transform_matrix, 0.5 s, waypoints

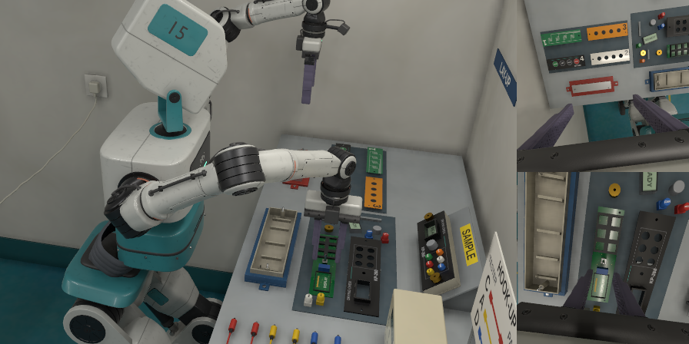R 482 -86 55, 0 0 -100, 100 -1 0, 44. L 376 375 293, 0 0 -100, 0 -100 0, 128. Base. Camera 461 -1283 955, -11 86 -50, 99 16 5
right matrix: 0.013 1.000 -0.003 0.482 1.000 -0.013 0.002 -0.086 0.002 -0.003 -1.000 0.055; gripper: 0.044
left matrix: 1.000 0.000 0.001 0.376 0.000 -1.000 0.000 0.375 0.001 0.000 -1.000 0.293; gripper: 0.128
base: 0.000 0.000 0.000

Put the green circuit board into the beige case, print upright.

right matrix: 0.012 1.000 0.006 0.480 0.999 -0.012 0.048 -0.084 0.048 0.005 -0.999 0.032
left matrix: 1.000 0.000 0.000 0.376 0.000 -1.000 0.000 0.375 0.000 0.000 -1.000 0.293
